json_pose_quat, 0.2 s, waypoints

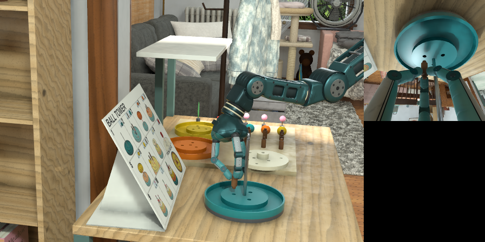R 539 432 87, -21 45 -87, -97 2 25, 11, tips 0 -14 152, 12 7 152, -12 7 152. Base. Camera 431 1729 585, 18 -95 -27, -98 -20 3
{"arm": {"position": [0.539, 0.432, 0.087], "rotation": [0.076, -0.655, 0.711, 0.245], "gripper": 0.011, "thumb": [0.000, -0.014, 0.152], "index": [0.012, 0.007, 0.152], "middle": [-0.012, 0.007, 0.152]}, "base": [0.000, 0.000, 0.000]}

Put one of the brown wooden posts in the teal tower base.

{"arm": {"position": [0.539, 0.432, 0.082], "rotation": [0.077, -0.655, 0.711, 0.245], "gripper": 0.000, "thumb": [0.000, -0.006, 0.148], "index": [0.002, 0.001, 0.147], "middle": [-0.002, 0.001, 0.147]}, "base": [0.000, 0.000, 0.001]}
